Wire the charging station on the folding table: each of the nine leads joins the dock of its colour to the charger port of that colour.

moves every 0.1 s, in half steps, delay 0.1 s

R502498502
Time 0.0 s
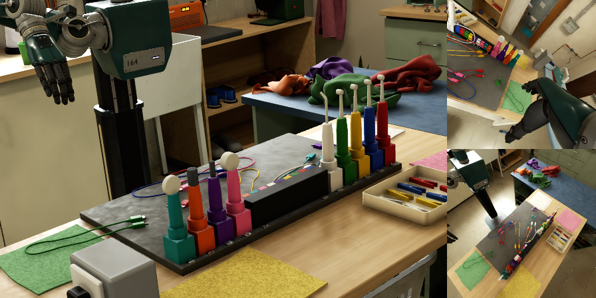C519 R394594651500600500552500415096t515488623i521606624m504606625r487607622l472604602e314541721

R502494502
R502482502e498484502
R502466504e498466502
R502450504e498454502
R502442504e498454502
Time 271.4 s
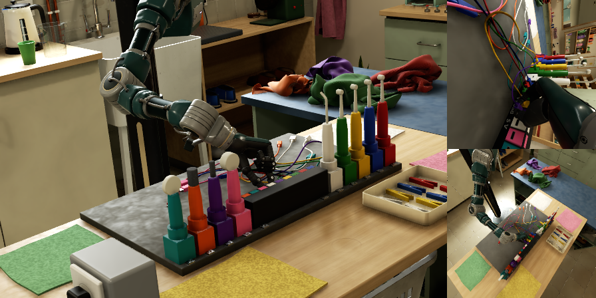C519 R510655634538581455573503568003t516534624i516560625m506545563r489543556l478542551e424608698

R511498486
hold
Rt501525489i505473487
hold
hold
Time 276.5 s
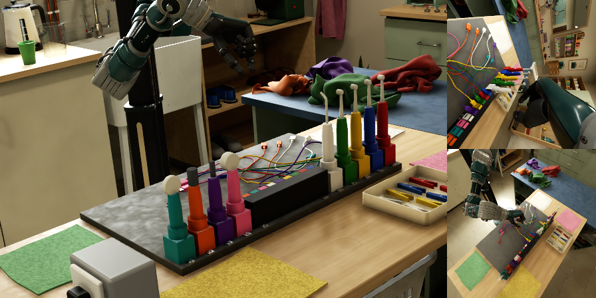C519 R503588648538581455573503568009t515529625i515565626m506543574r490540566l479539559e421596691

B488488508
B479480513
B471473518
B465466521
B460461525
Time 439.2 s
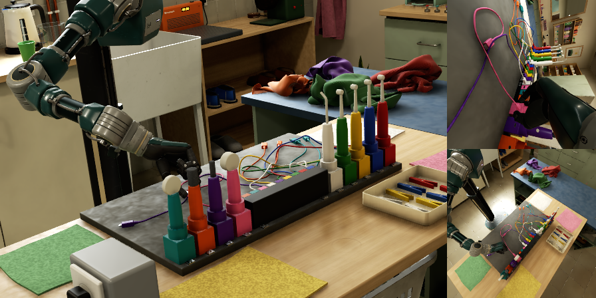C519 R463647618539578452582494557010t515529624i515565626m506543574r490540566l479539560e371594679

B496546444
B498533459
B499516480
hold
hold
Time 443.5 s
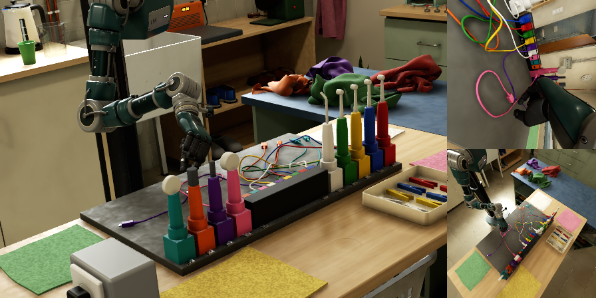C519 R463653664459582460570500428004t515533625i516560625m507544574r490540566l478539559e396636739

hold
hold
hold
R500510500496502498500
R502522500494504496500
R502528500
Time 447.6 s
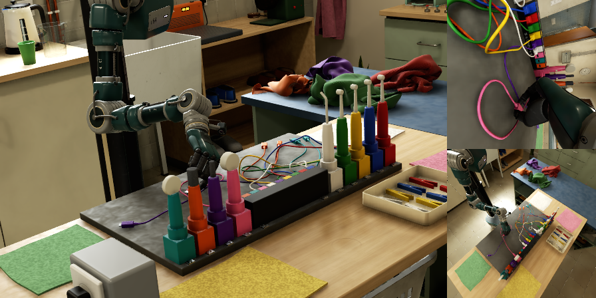C519 R467663659457582461564497423004t514533625i516560626m507544574r490540565l479539559e403637740

Rt502516495i502485495m500500497r500500497
Rt502518494i502483493m500500497r500500497l500500498
Rt502516495i502485495m500500497l501500498
Rm500500497r500500497l501501498
Rm500500497r500500497l500501498
Rm500500497l500500498
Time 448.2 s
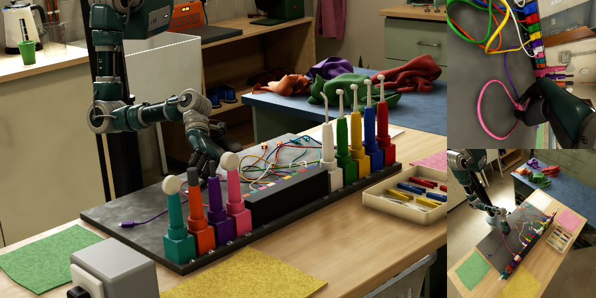C519 R467663659457582461564497423004t514533625i515560626m507544568r490540560l479540554e403637740

R500496502m500500497r500501498l500500498
R506478508e504500492
R516456511m500501498r500501499l500501499e511498486
R526434499498494500500m500501498r499501499l500501499e519494471
R537430478498486500500
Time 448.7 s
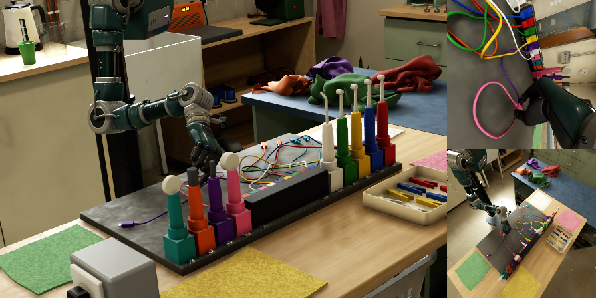C519 R469658660458582461564497424004t514533625i515560626m507545564r490541557l479541552e404637739

R552446450498474498500
R565472433500464498500r500501499l500501499
R571486425498460498500t503517495i503484494
R571492425498458498500t503520494i504481493r500502499
R561494435498458498500t503522492i504479491
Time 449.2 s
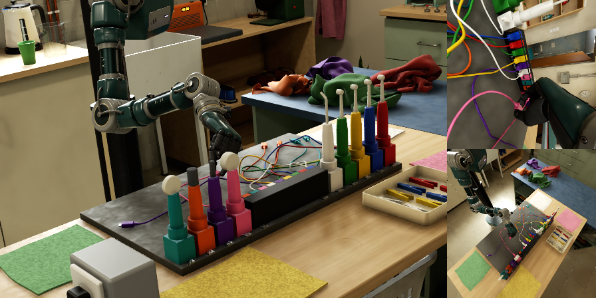C519 R484649645470581450582496443004t514533625i516559626m507545563r490542556l478542551e410632724

R548496446498458498500t503525491i503476490
R534496463498458498500t504527489i503474488
R523496475498458498500t506530488i503472487
R511498488500458498500
R500502494500458498500
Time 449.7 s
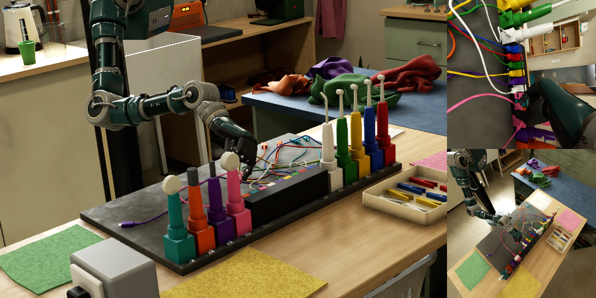C519 R495648633489581442597495475003t513534625i516559626m507545563r490543556l478542551e409624710

R496502500500458498500
R494502502500458498500
R494500504502458498500
R494502504502458500500e470456465
R494502502500458500500
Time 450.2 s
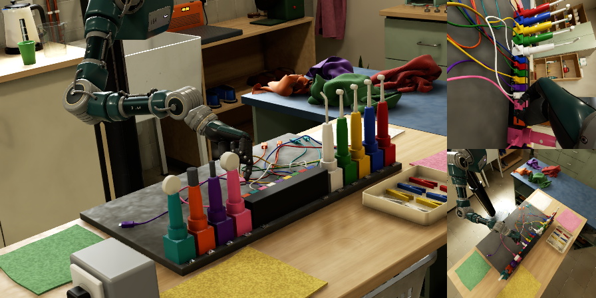C519 R495648632511581443599494510003t513534625i516559626m507545563r490543556l478542551e398614700

R494502502500458500500
R494500500500460500500
R496498500502460500500
R496500500502458500500t506527489i505476489
R496502500500458500500t505519494i503483494
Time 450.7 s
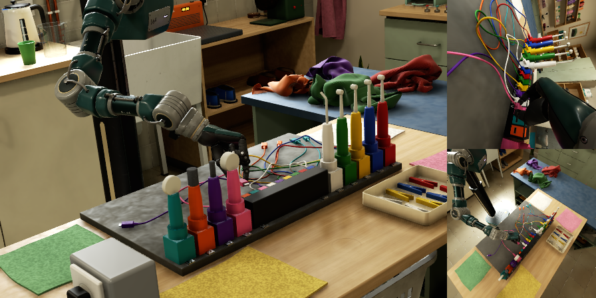C519 R495649632529582450590495544003t514534625i516559626m507545563r490543556l478542551e395606694

R500508498500462500500t505521493i504481493
R504516494500468500500t503519493i503483494
R509526488500478500500t501516495i501486495
R511532486500488500500
R508522494
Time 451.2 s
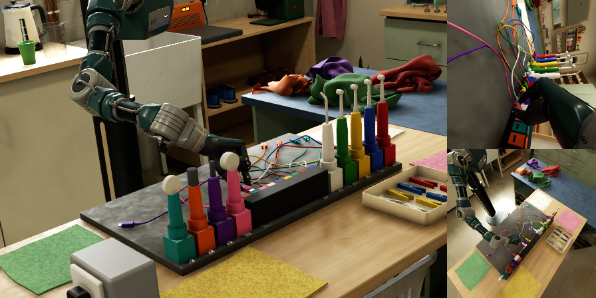C519 R496653630542581460575494566004t515534625i515560626m507545563r490543556l478542551e405606692

Rt502515495
R498498504
hold
hold
R504498496500498502500
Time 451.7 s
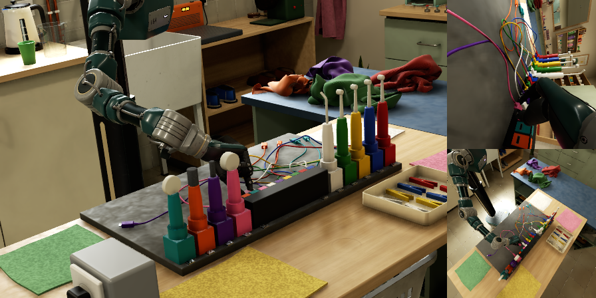C519 R497655629542582460574494567004t515534625i515560626m507545563r490543556l478542551e409606692

R508496490500494506500t501516495i503484495
R510494490500494506500
R506494492500496504500
R502496498
R498496500498498502500
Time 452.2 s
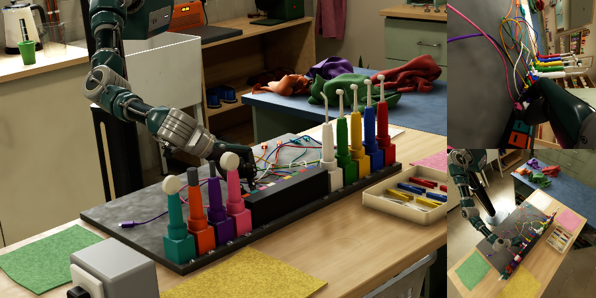C519 R499655627541583462572497570004t515534625i516560626m507545563r490543556l478542551e414604690

R498498504
hold
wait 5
R500498502
R504496500
R506496498
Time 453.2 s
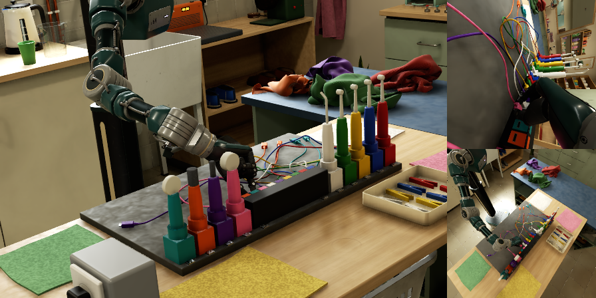C519 R499655626540583462571498570004t515534625i516560626m507545563r490543556l478542551e415603690

R504496498
R500498498
R498496498t502517494i502483493
R502498502t502516495i502484494
R504498504
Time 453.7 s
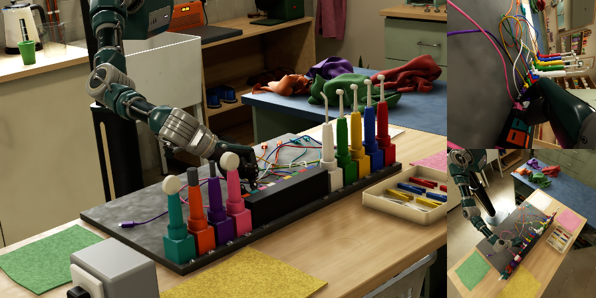C519 R500655625540583462571498570004t515534625i516560626m507545563r490543556l478542551e417602689

R502500504
R500500500t501519494i502482494
R500500498t501522492i503479492
R502496496t502524491i504476490
R506496496t502526489i505473488
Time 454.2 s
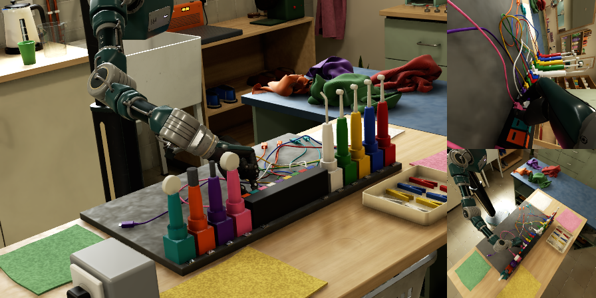C519 R500655625540583462571498570004t515534625i515560626m507545563r490543556l478542551e418602689

R508496494t503529488i505471487
R508498492t502530487i505470486
R508498490
hold
hold
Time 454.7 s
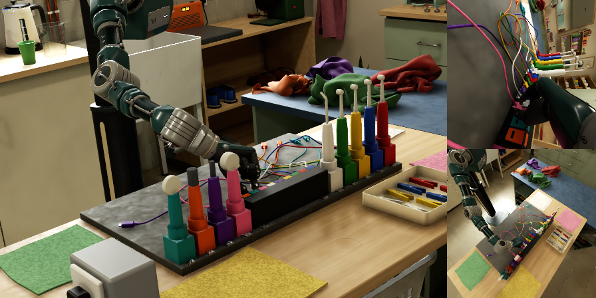C519 R501655624540583462571497570003t516535625i517560626m507545563r490543556l478542551e421601689

hold
R508500492t502534484i506465482
Rt502535483i506464481
R510500490
R508500492
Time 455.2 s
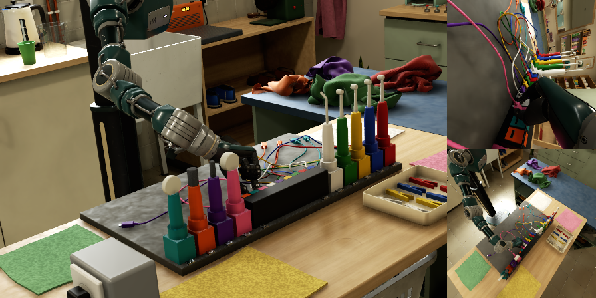C519 R501655623540583462571497570003t516535625i516560626m507545563r490543556l478542551e423600688

hold
hold
R502500498
R498500502t501527489i504472487
R496500502t500510497i501490497
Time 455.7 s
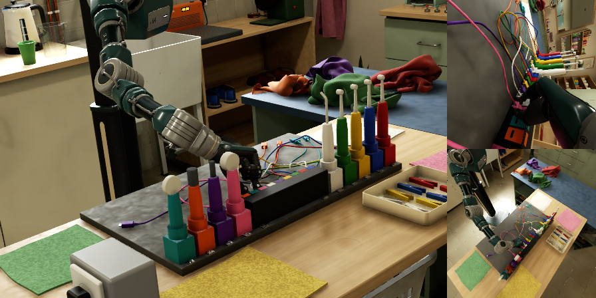C519 R501655623540583462571497570002t516535625i516560626m507545563r490543556l478542551e423600688

R496498500t500499500i500501500
Ri500501500
Rt501498500i500501500
Rt500498500i499501500
Rt500495499i499504499m500499502r500499501l500499501
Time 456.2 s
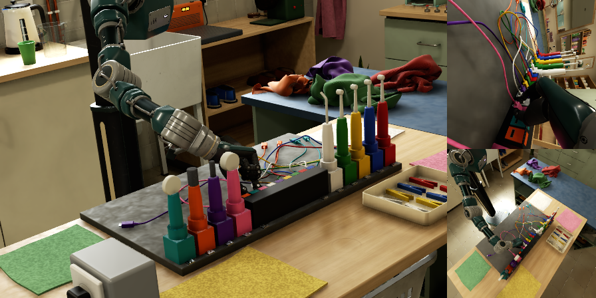C519 R501655623541583462571497570006t516533625i517562627m507545563r490543556l478542551e422601688

Rt499496500m500500502r500500503l501497503
Ri499503499m500499507r500499504l500499504
Rt499500500i498502499m500499504r500498507l501498504
R498490506m500500503l501499506
R489472514m500499504r500500503l501499504
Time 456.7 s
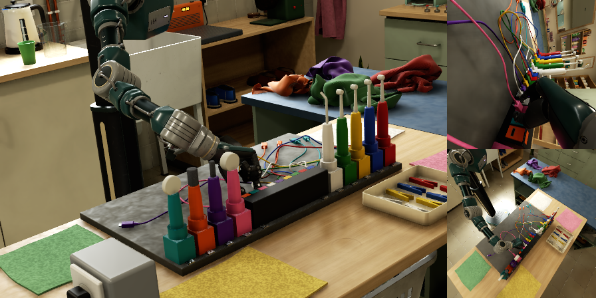C519 R501655623540583462571498570011t515529625i515565625m507544568r490542560l478540554e421601688

R483458521i499500500r500500502
R479454525i500499501m499499504r500500502l500500501
R485464521l500500501
R491480512r500499501l500500501
R498494506m500501501
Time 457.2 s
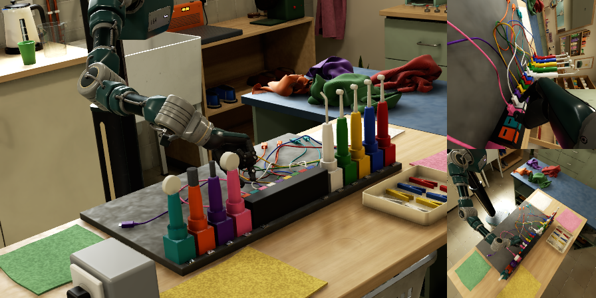C519 R498647626540583461571498570010t515529624i515566626m506542573r490541565l479539559e411601688

Ri500499500m500501501
Rm500501501
hold
B498495500
B493486500
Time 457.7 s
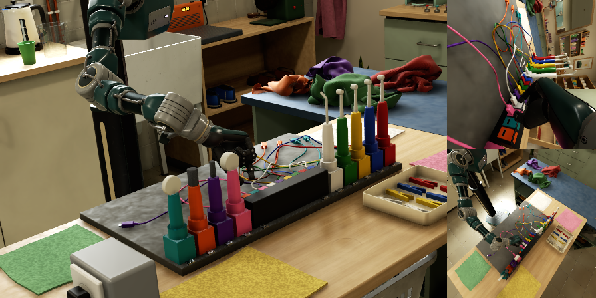C519 R498646627540583462571498570010t515529624i515565626m506543574r490540566l479539559e411601688

B487474499
B483466499
B482462499
B483464499
B486471499
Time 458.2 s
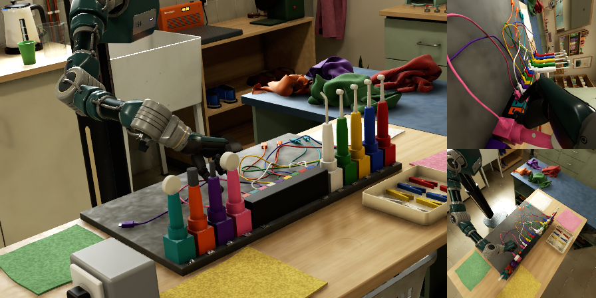C519 R484647616540583462572497570010t515529624i515565626m506543574r490540566l479539559e400601680

B492483500
hold
hold
hold
hold
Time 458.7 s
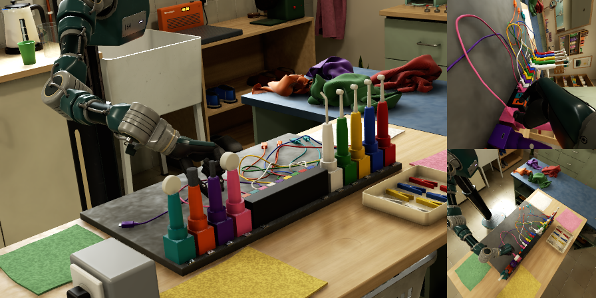C519 R480646613540583461571498570010t515529624i515565626m506543574r490540566l479539559e393601674

hold
hold
hold
hold
R478498505500508500500t500499500
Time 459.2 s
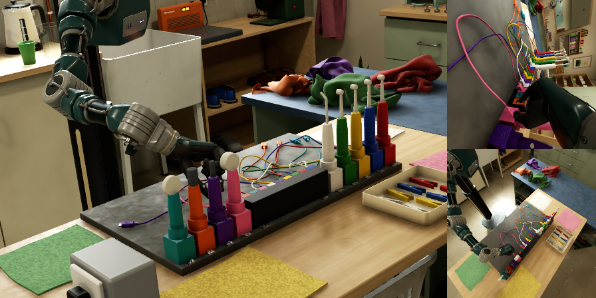C519 R480647612540583462572498570010t515529624i515565626m506543574r490540566l479539559e393601674

R456500506498518500500
R428500509498528500500
R415500510498534500500
R405500512498538500500
R403502512498540500500
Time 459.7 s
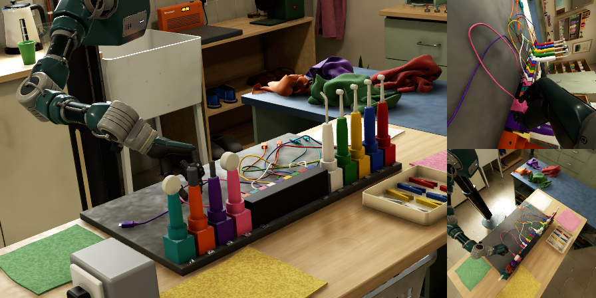C519 R465647613531583453584499554011t515528624i515565626m506543574r490540566l479539559e376602677

R403500512498542500500
R403500510498542502500
R407502510498540502500
R416504508498540502500
R432502507498542500500
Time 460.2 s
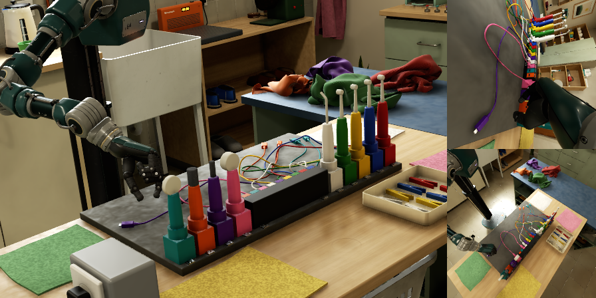C519 R441647615513582444598499522011t515528624i515565626m506543574r490540566l479539559e352599686

R450500506498542500500
R470500505500542502500
R484500503500542502500
R496500502500542500500
R500500502500542500500
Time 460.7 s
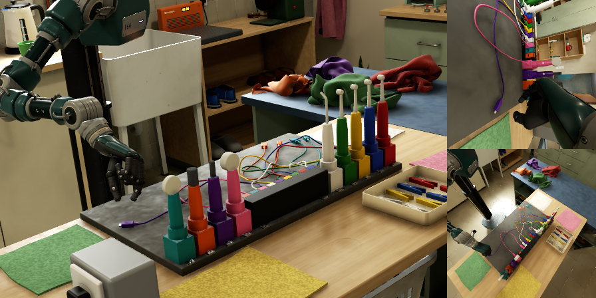C519 R430648615492582443599500486011t515528624i515565626m506543574r490540566l479539559e347606697

R504500500500540500500
R506500500498540500500
R506500500498542500500
R506500500500542500500
R504500500500542502500
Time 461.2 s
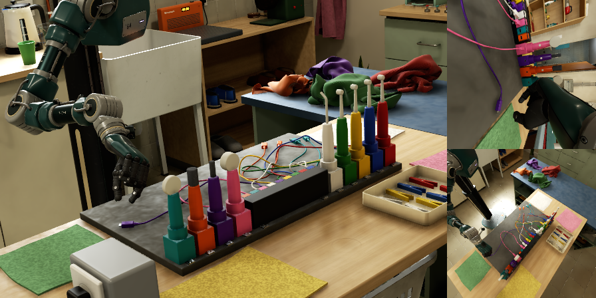C519 R431648615473582449588499452011t515528624i515565626m506543574r490540566l479539559e358619702

R504500500500540502500
R504500500500540500500
R504498498500540500500
R502498498498542500500
R502500498498542500500
